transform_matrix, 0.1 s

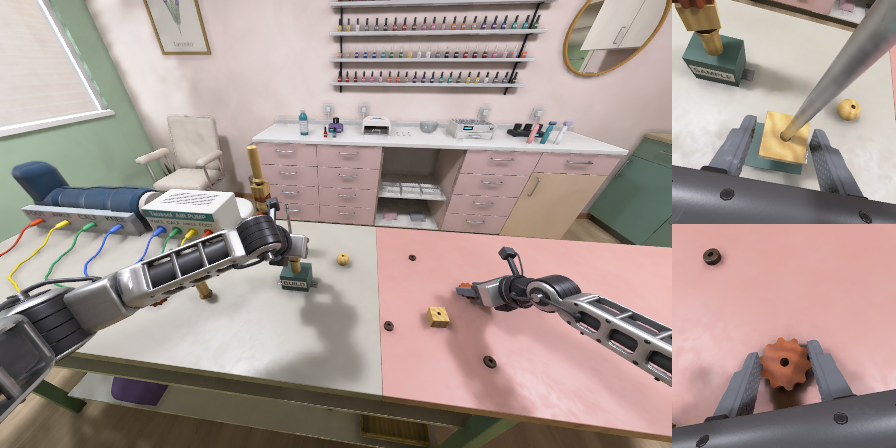R 570 -314 17, 62 26 -74, 40 -92 1, 46. L 549 170 129, 67 -1 -74, -2 -100 0, 54. Base. Head 6 36. Camera 127 10 526, 81 9 -58, 11 -99 0
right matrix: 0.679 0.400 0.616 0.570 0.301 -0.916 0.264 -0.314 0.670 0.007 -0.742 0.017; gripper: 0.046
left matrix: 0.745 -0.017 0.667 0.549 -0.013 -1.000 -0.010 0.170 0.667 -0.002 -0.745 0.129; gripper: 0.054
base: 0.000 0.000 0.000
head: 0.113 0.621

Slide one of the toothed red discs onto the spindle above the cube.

right matrix: 0.679 0.399 0.616 0.570 0.300 -0.917 0.264 -0.313 0.670 0.006 -0.742 0.026; gripper: 0.036
left matrix: 0.745 -0.016 0.667 0.542 -0.013 -1.000 -0.010 0.171 0.667 -0.002 -0.745 0.132
